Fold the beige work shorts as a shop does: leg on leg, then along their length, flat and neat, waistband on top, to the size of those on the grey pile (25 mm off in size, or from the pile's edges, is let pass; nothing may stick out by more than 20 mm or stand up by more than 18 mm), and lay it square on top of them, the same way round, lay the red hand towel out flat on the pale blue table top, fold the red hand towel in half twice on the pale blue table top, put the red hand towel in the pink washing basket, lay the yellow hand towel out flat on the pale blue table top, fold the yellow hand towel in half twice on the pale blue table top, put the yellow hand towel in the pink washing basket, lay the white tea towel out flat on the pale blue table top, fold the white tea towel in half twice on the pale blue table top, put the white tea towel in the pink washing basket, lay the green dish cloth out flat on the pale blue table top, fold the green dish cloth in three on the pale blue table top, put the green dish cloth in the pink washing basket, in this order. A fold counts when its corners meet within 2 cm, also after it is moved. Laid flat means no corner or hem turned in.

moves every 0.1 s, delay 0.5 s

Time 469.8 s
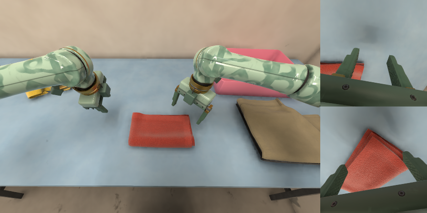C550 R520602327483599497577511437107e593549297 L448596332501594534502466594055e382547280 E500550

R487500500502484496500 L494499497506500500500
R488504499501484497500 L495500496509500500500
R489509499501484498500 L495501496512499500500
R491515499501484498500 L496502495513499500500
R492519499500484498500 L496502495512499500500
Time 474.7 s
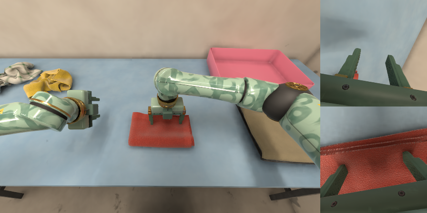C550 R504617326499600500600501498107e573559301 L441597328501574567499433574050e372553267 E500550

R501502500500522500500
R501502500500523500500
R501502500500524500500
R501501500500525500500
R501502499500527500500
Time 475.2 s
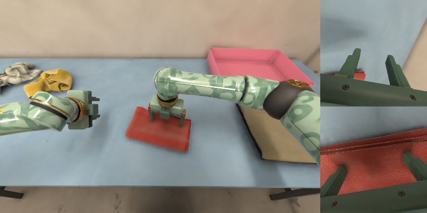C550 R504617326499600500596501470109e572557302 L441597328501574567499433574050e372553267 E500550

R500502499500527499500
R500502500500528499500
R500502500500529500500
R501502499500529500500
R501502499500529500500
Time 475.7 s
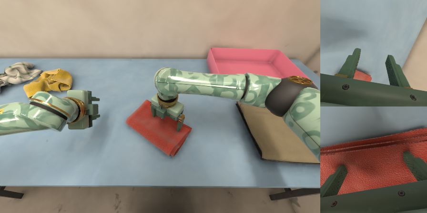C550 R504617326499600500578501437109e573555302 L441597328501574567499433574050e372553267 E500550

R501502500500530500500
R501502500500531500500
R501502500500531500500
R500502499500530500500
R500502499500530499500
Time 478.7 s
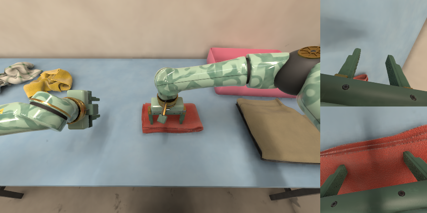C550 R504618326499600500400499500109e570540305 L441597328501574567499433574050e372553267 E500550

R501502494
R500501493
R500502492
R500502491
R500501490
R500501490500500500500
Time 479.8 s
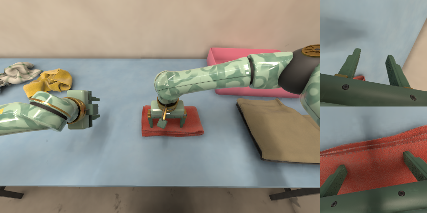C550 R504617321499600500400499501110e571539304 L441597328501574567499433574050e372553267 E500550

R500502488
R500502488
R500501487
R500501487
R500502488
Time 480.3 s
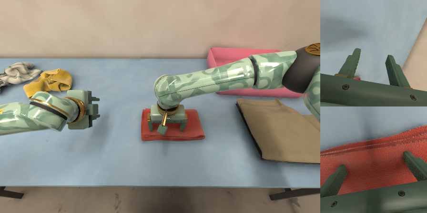C550 R504617316499600500400499501110e572538304 L441597328501574567499433574050e372553267 E500550

R500502488
R500501487
R500501487
R501501488
R501502488
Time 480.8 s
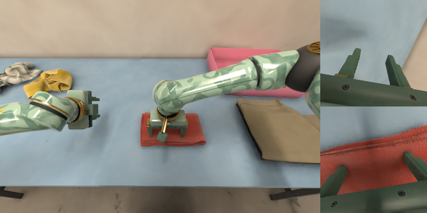C550 R504617311499600500400499501110e572538304 L441597328501574567499433574050e372553267 E500550

R500502488
R500501488
R500501488
R500502488
R500502489
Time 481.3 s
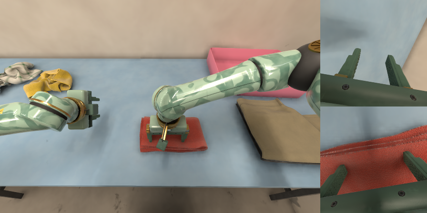C550 R504617305499600500400499501110e572537304 L441597328501574567499433574050e372553267 E500550

R500501489
R500501489500500500500
R500502490
R500501491
R500501491
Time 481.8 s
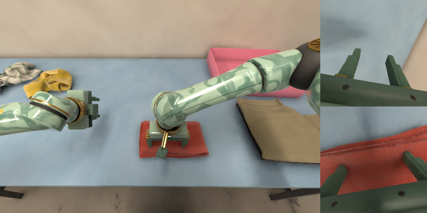C550 R504618300499600500400499501110e571536304 L441597328501574567499433574050e372553267 E500550

R501502492
R501502493
R500501494
hold
hold
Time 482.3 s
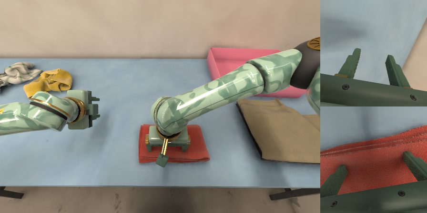C550 R504617296499600500400499501110e571536304 L441597328501574567499433574050e372553267 E500550

R501502498
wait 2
L502500495498501497503
L503501490496502494508
L505501485493503491500
L507502481491503489505
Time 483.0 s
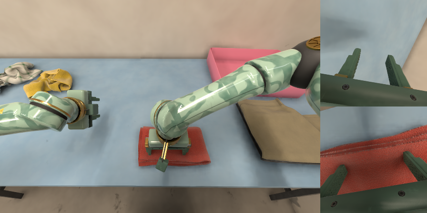C550 R504618294499600500400499501110e570536304 L441597328501574567499433574050e372553267 E500550

L508503479490503487500
L508504479490504487504
L509504479490504487500
L510504480490504487505
L510504481490503487500
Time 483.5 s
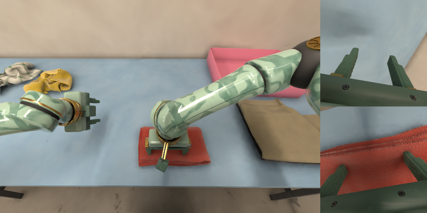C550 R504618294499600500400499501110e570536304 L443598322512579560495441580063e369551262 E500550

L510504482489503487505
L510504482489504487500
L510504482490504487505
L511504483491504486500
L512505483491505486505
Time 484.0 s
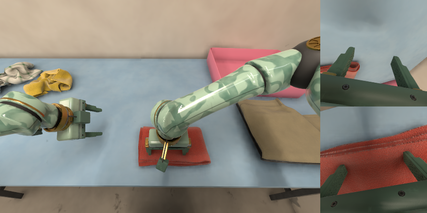C550 R504618294499600500400499501110e570536304 L447600312533583545489456589072e366549254 E500550

L512505484492506486500
L512506484493507486506
L513507485493507486500
L514508486494507486505
L515509486494507486500
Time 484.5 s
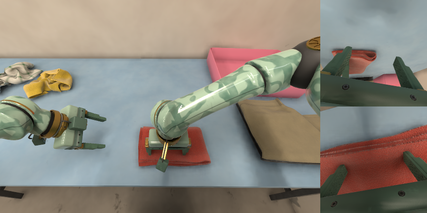C550 R504618294499600500400499501110e570536305 L453602302557578524487479597087e363548247 E500550

L514510486494507487500
L512508489495506489500
L509505493496504492500
L505502496498502495500
L501501498500501498503
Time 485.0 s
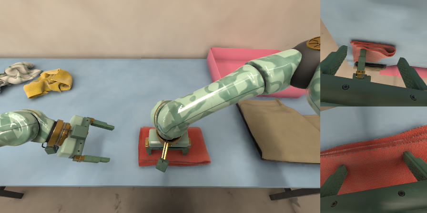C550 R504618294499600500400499501110e570536304 L460606295576565509495492600098e363550246 E500550

hold
L500499500500500501500
hold
hold
hold
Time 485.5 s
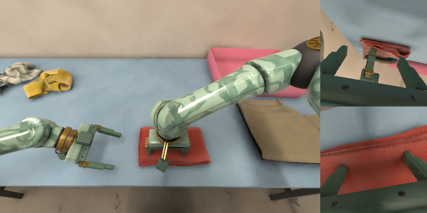C550 R504618294499600500400499501110e570536304 L464609291585553499502500600101e365555248 E500550

R501499499500500499500
R501498499500500498500
R501497499500500497500
R501497499499500497500
R501498499
hold
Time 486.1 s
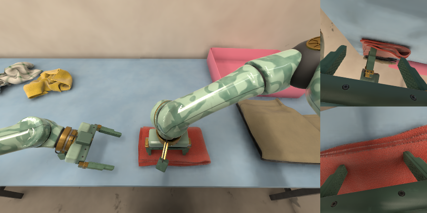C550 R504618294499600500400499501110e570535305 L464609291585553499502500600101e365555248 E500550

hold
hold
hold
R500500499
R500500497
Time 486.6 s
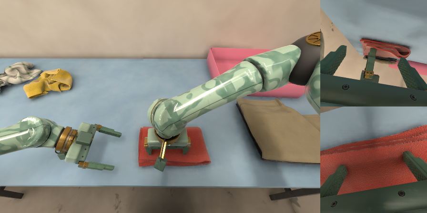C550 R504616293502600499400502501110e568534305 L464609291585553499502500600101e365555248 E500550

R500500496
R500499497
R500499497
R500500496
R500500496
R501500497
R501500498
hold
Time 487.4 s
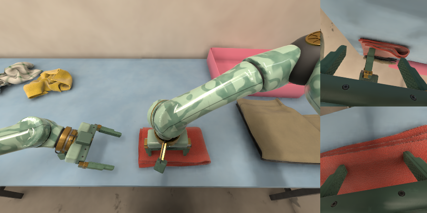C550 R504616292502600500400502501110e568533305 L464609291585553499502500600101e365555248 E500550

hold
hold
hold
hold
R500500501 B499500500
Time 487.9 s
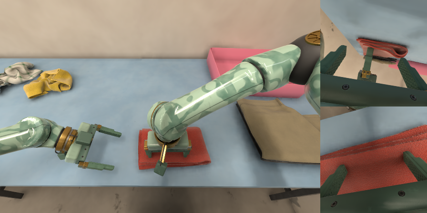C550 R504616291502600500400502501110e568533305 L464609291585553499502500600101e365555248 E500550

R499500502 B498500500
R499499503 B497500500
R500499504 B495499500
R500500505 B494499500
R500500506 B493499500
R499500507 B493499500
R499500508 B492499500
R499500509 B490499499
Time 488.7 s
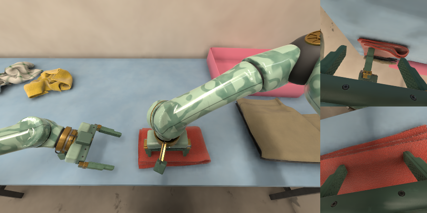C550 R504616292502600499400502501110e568533305 L464609291585553499502500600101e365555248 E500550

R499500510 B489499499
R498500511 B488499500
R498500512 B488498500
R498500512 B487498500
R499499513 B486498499
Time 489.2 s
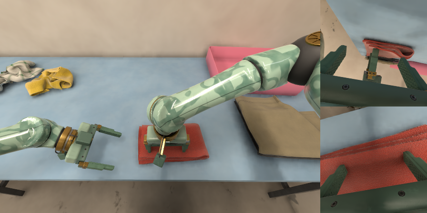C550 R503616297502600499400502501110e568534304 L464609291585553499502500600101e365555248 E500550

R498500514 B485499499
R498500514 B485498500
R498500515 B485498500
R498500516 B484498500
R498500516 B483498499
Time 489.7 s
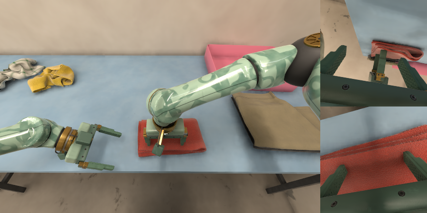C550 R502616303502600499400502501110e568534305 L464609291585553499502500600101e365555249 E500550

R498499516 B483498499
R498500516 B483498499
R498500517 B483498500
R498500517 B483498500
R498500517 B483498500
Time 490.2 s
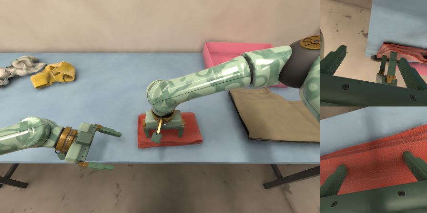C550 R501616312502600499400502501110e567536305 L464609291585553499502500600101e365555248 E500550

R498500517 B482498499
R498500517 B483498499
R498500516 B483498500
R498500516500499499500 B483498500
R498500516 B483498499
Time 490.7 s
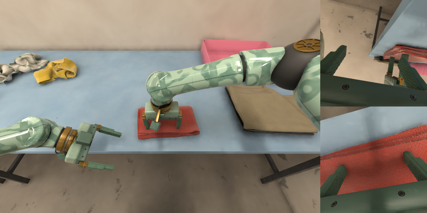C550 R500616321502600499400502501110e565538305 L464609291585553499502500600101e365555248 E500550

R498499515 B484498499
R498500514 B485498500
R498500514 B486498500
R498500514 B486498500
R498500513 B486498500
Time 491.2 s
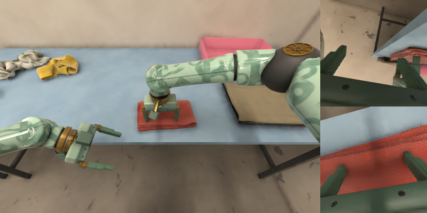C550 R499616330503600500400503500110e561540305 L464609291585553499502500600101e365555248 E500550

R499500512 B487499499
R499500511 B488499499
R498500510 B489499500
R499500509 B490498500
R499500509 B491499500
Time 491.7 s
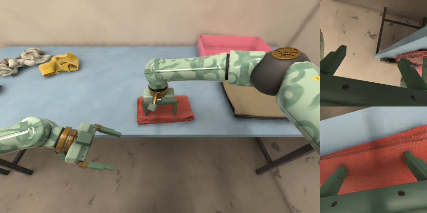C550 R498616338503600500400503500110e557542305 L464609291585553499502500600101e365555248 E500550

R499500508 B492499500
R499500507 B493499500
R499500505 B494499500
R500500504 B495499500
R500500504 B496500499
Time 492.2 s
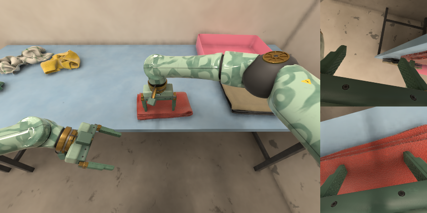C550 R497616344502600500400502500110e554543305 L464609291585553499502500600101e365555248 E500550

R500500503 B497500499
hold
hold
R500500500
hold
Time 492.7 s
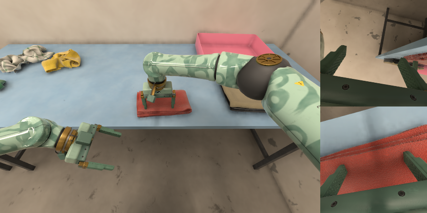C550 R496616347502600500400502500110e552544305 L464609291585553499502500600101e365555248 E500550

hold
L500497506500500501489
L500493514500500503469
L500491522500499505500
L501490528500499506480
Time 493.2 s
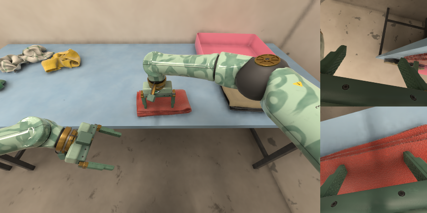C550 R496616347502600500400502500110e551544305 L464609291585553499502500600101e365555248 E500550

L501492530500499506500
L501494529500499506485
L502497528500499505500
L504500528500498505490
L508504528500498505500
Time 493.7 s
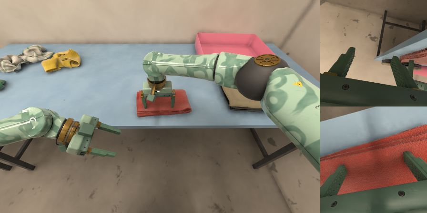C550 R496616347502600500400502500110e551544305 L464606300581558499501500600049e367555254 E500550

L511507528500498505489e516502525
L515510527500497505500e518503526
L517512526500497505493e520505525
L518514523500497504500e521506524
L518515521501497504495
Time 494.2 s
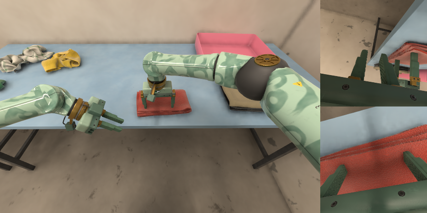C550 R496616347502600500400502500110e551544305 L466606315575566500499500600024e373557265 E500550

L518518516501498503500
L517519512500499502500
L513518507500499501500
L509514504
L504507501
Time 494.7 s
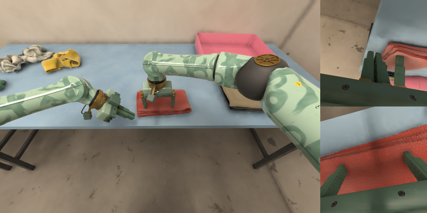C550 R496616347502600500400502500110e551544305 L475613329569572503495501600000e383559279 E500550

L502503500
hold
hold
hold
R500500499
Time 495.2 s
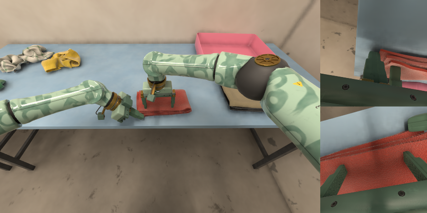C550 R496616347502600500400502500110e551544305 L481620333568573505493500600000e390564283 E500550

R500499498
R500499497
R500500497
R500500497
R500500497
R500500497
R501500497
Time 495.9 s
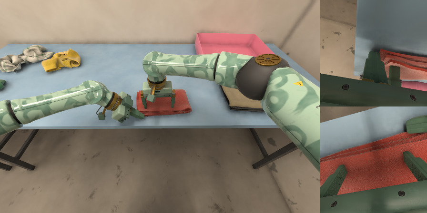C550 R496616346502600500400502500110e552544305 L481620333568573505493500600000e390564283 E500550

R501500498
R501500498
R500500497
R500500497
hold
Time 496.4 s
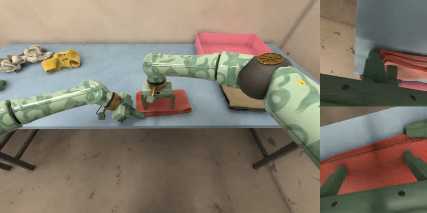C550 R496616345502600500400502500110e552544305 L481620333568573505493500600000e390564283 E500550

hold
hold
hold
hold
R500496499 L498497495
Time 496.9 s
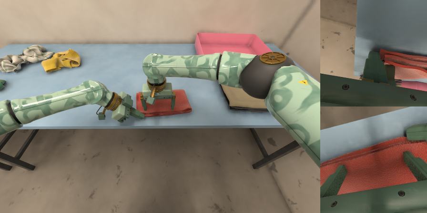C550 R496616344502600500400502500110e553543305 L481620333568573505493500600000e390564283 E500550

R500492500 L496492492499501501515
R501490500500499501500 L491488495500502498500
R501490500500498501500 L485486501500502495527
R502492501500497501500 L479487505500503493500
R503494502500497501500 L475489509500503493517
R505496503500497501500 L473491510500503493500
R505497503500497501500 L472492511501503492527
R504498503 L473492509501502491500
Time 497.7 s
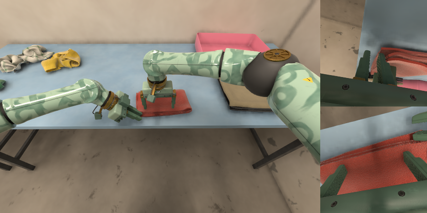C550 R497612344502600500400502498110e554541305 L477616331570571503495500600032e386562281 E500550

R503499503 L475493508500501491514
R503500503 L480495506500500492500
R503500502 L486497504500500494500
L492498502
hold
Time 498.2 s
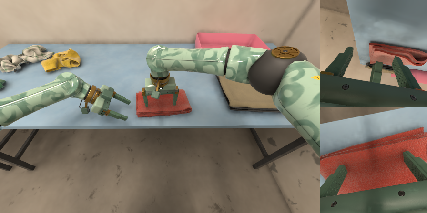C550 R498611345500600500400500493110e557541305 L465611336579562500500500600076e383564276 E500550

hold
hold
hold
hold
hold
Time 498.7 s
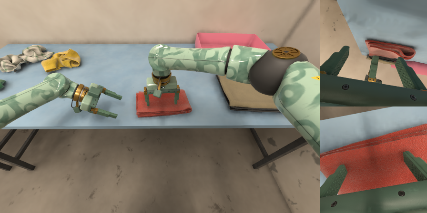C550 R500611346500600500400500493110e557541305 L456610339585553499500500600091e382566274 E500550

R500500501 L499499497502498503497e495494498
R501501502 L497498495504497506500
R501501502 L493498492506495509495
R501502502 L492497490508493511490
R501502503499500500500 L491496489509492513500
R502502503 L491496489509492513495
R502502503 L491496489509492513500
R502503503 L490497489509492513495
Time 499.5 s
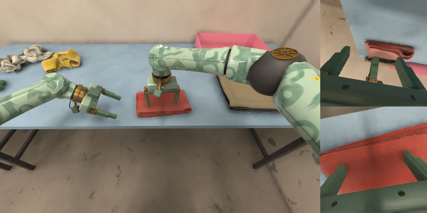C550 R500611347500600500400500493110e557542305 L455609337580560506496495600083e378562270 E500550

R501502503 L490496489509492513500
R501502504 L490496489509492513495
R502502504 L490495489509492513500
R502502503 L490495490509493512500
R501501502 L491496492507494510500
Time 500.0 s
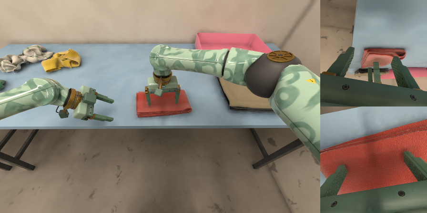C550 R501613349500600499400500493110e556543305 L450607331562573528485476596068e370554261 E500550

R500501501500499500500 L494497494505495508500
R500501501 L497498497
L499499499501499501497
hold
hold
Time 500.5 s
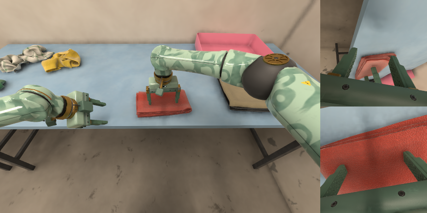C550 R501614351500600499400500493110e555544305 L445605326541578547480458588063e366551255 E500550

hold
hold
hold
R501500499
R501503499500500499500
R501505500
